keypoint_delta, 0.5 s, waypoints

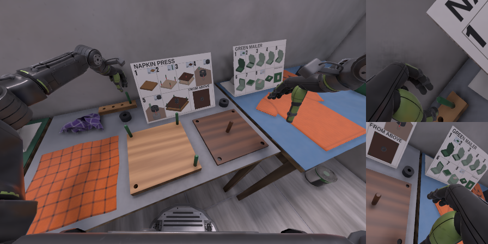R 332 276 319, -1 100 0, 1 0 100, 96, tips 15 -12 123, 21 106 124, 4 106 125, -13 107 122, -28 104 102. L -329 366 585, 1 100 0, 0 0 -100, 30, tips 15 -25 124, 24 -70 125, 7 -70 125, -10 -40 66, -21 -40 59. Base. Head 0 48. Camera 503, 0 74 67, 100 0 0

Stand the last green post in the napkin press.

R500500500499499499499499499 L499500505500500498500499507t500500500m500500500r500500500l499500500 B500500500
